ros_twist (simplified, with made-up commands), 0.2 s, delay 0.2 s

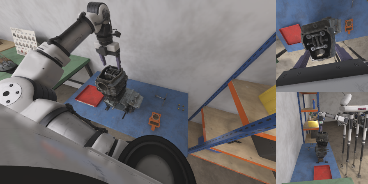R 611 332 493, 0 0 -100, 3 -100 0, 83. Base. Head 21 50. Camera 242 28 794, 60 23 -77, 36 -93 0

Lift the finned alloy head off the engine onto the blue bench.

twist: {linear: {x: -0.001, y: 0.007, z: -0.029}, angular: {x: 0.00, y: 0.00, z: 0.00}}
gripper: {position: 0.083}
cmd_vel: {linear: {x: 0.000, y: 0.000}, angular: {z: 0.00}}
head: {pan: 0.00, tilt: 0.00}
